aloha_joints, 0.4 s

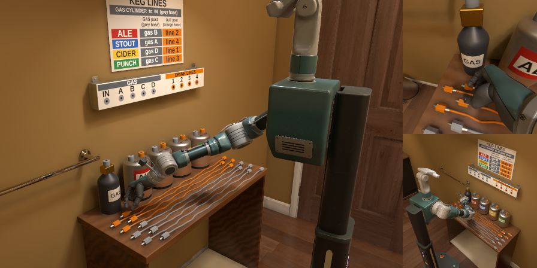R joints 51 11 -77 64 30 -38 92, 632 132 51, 0 61 -79, 97 -19 -15, 12, tips 15 27 124, 15 66 125, 6 44 75, -10 40 66, -21 39 60. Torso joints 786. Base. Camera -152 961 727, 46 -83 -32, -87 -49 1
[0.884, 0.197, -1.339, 1.120, 0.528, -0.657, 1.603, 0.13, 0.015, 0.027, 0.124, 0.015, 0.066, 0.125, 0.006, 0.044, 0.075, -0.010, 0.040, 0.066, -0.021, 0.039, 0.060, 0.786, 0.000, 0.000, 0.000]

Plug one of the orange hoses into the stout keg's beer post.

[0.886, 0.150, -1.346, 0.987, 0.548, -0.567, 1.547, 0.13, 0.015, 0.027, 0.125, 0.015, 0.066, 0.125, 0.006, 0.044, 0.074, -0.010, 0.040, 0.066, -0.020, 0.039, 0.059, 0.786, 0.000, 0.000, 0.000]
